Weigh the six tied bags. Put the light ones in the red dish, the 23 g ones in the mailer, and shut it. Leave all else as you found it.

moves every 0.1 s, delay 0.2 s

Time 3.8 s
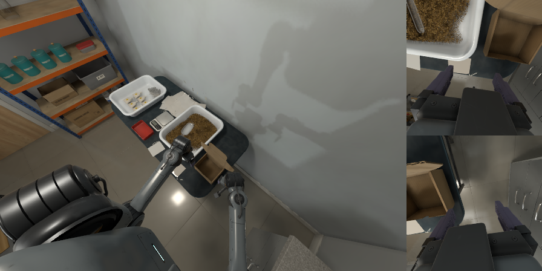C560 R532712282500600500572500431094e525649193 L473700322500600500572500431094e426651245 E544561

hold
B500502500
B500506500
B500512500
B501518500
B501524500
B501530500
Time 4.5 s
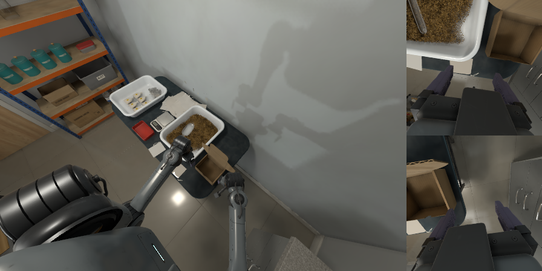C560 R534713283500600500572500431094e526651193 L474701323500600500572500431094e427653246 E544561

B501535499
B501540499
B501545500
B502550500
B502554500
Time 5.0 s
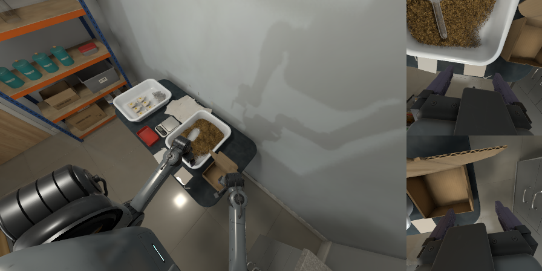C561 R529716287500600500572500431094e521653198 L470704327500600500572500431094e422655250 E544561

B502558499
B502561499
B502564499
B502567500
B502569500
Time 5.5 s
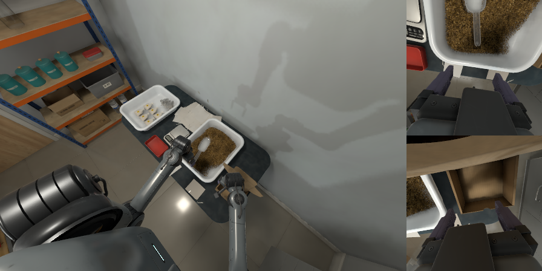C560 R531713282500600500573500431094e526651190 L471702322500600500573500431094e427653242 E544561

B502570499
B502571499
B502572499
B502572500
B502573500
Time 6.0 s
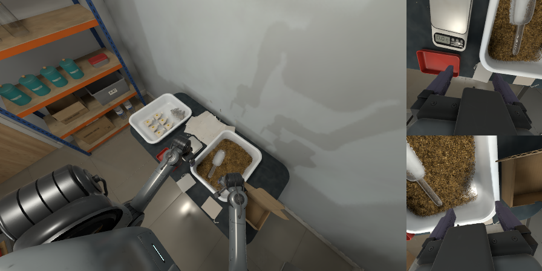C561 R526713281500600500571500430094e518651192 L467701322500600500572500430094e419653245 E544561

B503571499
B503570499
B502568500
B502565500
B502562499
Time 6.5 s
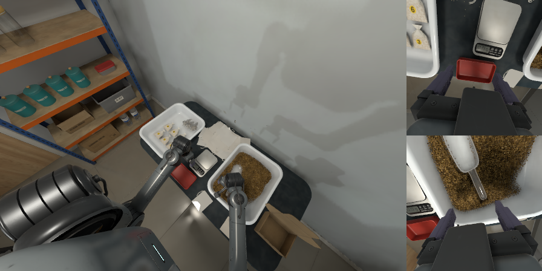C561 R530714284500600500572500431094e522652195 L470702324500600500572500431094e423653247 E544561

B502559499
B501556499
B501552500
B501547500
B502542500
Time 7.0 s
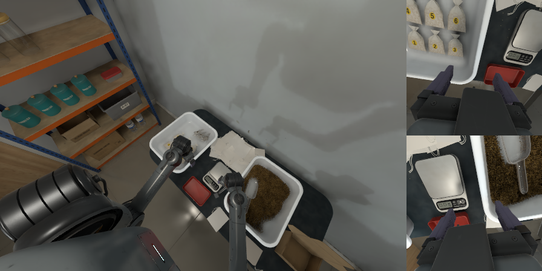C560 R530713284500600500572500431094e524650192 L471701324500600500572500431094e425652245 E544561

B502537500
B501532500
B500527499
B500521499
B501515500
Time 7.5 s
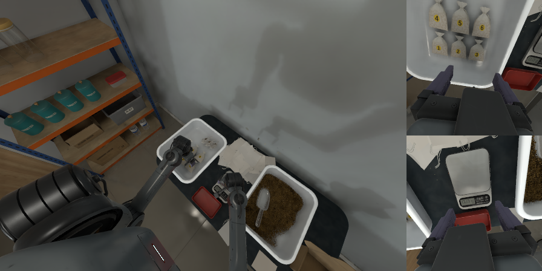C561 R530715279500600500572500431094e523652188 L471703320500600500572500431094e424654241 E544561

B501509500
hold
hold
hold
hold
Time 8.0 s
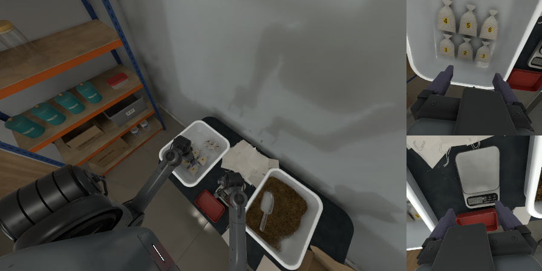C561 R533714282500600500573500431094e526651192 L473702321500600500573500431094e426653244 E544561

hold
hold
hold
E497500
E480502
E450506
